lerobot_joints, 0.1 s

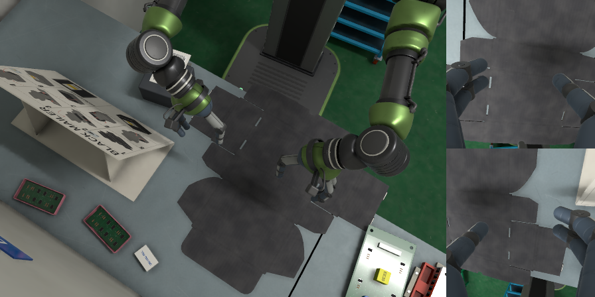R joints -5 23 63 56 -75 80, 644 -49 966, 21 25 -94, 3 -97 -25, 77, tips 0 -48 146, 12 46 147, -12 46 147. L joints 8 23 65 47 -84 71, 651 203 958, 26 -10 -96, -5 -100 9, 76, tips 0 47 145, 12 -46 147, -12 -46 147. Torso joints 812. Base. Camera 915 128 1812, -29 -13 -95, -44 90 1
{"right_j1.pos": -5.0, "right_j2.pos": 22.7, "right_j3.pos": 63.2, "right_j4.pos": 55.8, "right_j5.pos": -75.5, "right_j6.pos": 80.0, "right_grip.pos": 61, "right_thumb_x.pos": 0.0, "right_thumb_y.pos": -47.6, "right_thumb_z.pos": 145.7, "right_index_x.pos": 11.5, "right_index_y.pos": 46.2, "right_index_z.pos": 146.8, "right_middle_x.pos": -11.5, "right_middle_y.pos": 46.2, "right_middle_z.pos": 146.8, "left_j1.pos": 8.0, "left_j2.pos": 22.6, "left_j3.pos": 64.8, "left_j4.pos": 47.1, "left_j5.pos": -84.4, "left_j6.pos": 70.7, "left_grip.pos": 61, "left_thumb_x.pos": 0.0, "left_thumb_y.pos": 47.4, "left_thumb_z.pos": 145.4, "left_index_x.pos": 11.5, "left_index_y.pos": -46.2, "left_index_z.pos": 146.8, "left_middle_x.pos": -11.5, "left_middle_y.pos": -46.2, "left_middle_z.pos": 146.8, "t1.pos": 811.9, "forward.pos": 0.0, "left.pos": 0.0, "turn_left.pos": 0.0}

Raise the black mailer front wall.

{"right_j1.pos": -4.9, "right_j2.pos": 22.5, "right_j3.pos": 63.5, "right_j4.pos": 55.9, "right_j5.pos": -75.5, "right_j6.pos": 80.0, "right_grip.pos": 61, "right_thumb_x.pos": 0.0, "right_thumb_y.pos": -47.9, "right_thumb_z.pos": 145.7, "right_index_x.pos": 11.5, "right_index_y.pos": 46.1, "right_index_z.pos": 146.8, "right_middle_x.pos": -11.5, "right_middle_y.pos": 46.1, "right_middle_z.pos": 146.8, "left_j1.pos": 7.9, "left_j2.pos": 22.4, "left_j3.pos": 65.1, "left_j4.pos": 47.1, "left_j5.pos": -84.4, "left_j6.pos": 70.8, "left_grip.pos": 61, "left_thumb_x.pos": 0.0, "left_thumb_y.pos": 47.7, "left_thumb_z.pos": 145.4, "left_index_x.pos": 11.5, "left_index_y.pos": -46.6, "left_index_z.pos": 146.8, "left_middle_x.pos": -11.5, "left_middle_y.pos": -46.6, "left_middle_z.pos": 146.8, "t1.pos": 811.9, "forward.pos": 23.5, "left.pos": 49.5, "turn_left.pos": -1.9}
